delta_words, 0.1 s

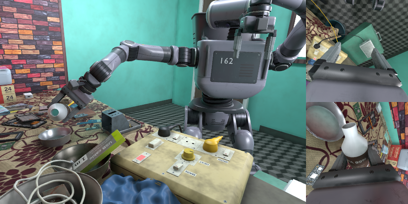R -328 233 643, -71 70 -13, -71 -71 5, 60. L 344 17 683, 0 100 0, 100 0 -8, 94. Camera 1053, 1 28 96, 100 -3 0

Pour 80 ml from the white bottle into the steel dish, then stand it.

R left 1 down 6 away 1 tipaway 3 tipleft 1 close 9 L right 0
